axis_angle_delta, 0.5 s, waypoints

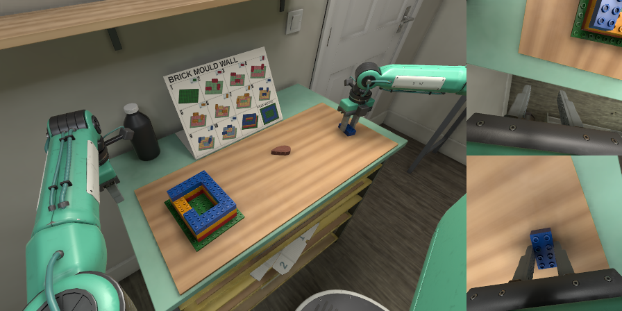R 455 -513 29, 0 1 -100, -52 -85 -1, 30. L 787 257 110, 0 0 -100, -98 18 0, 44. Camera 287 315 600, 50 -52 -70, -74 -67 -4

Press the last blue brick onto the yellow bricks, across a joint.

right position: 0.7 2.5 1.1; rotation: 0.09 0.11 0.99 1.3; gripper: 2.0
left position: 0.0 0.0 0.0; rotation: -0.97 0.24 0.02 0.1
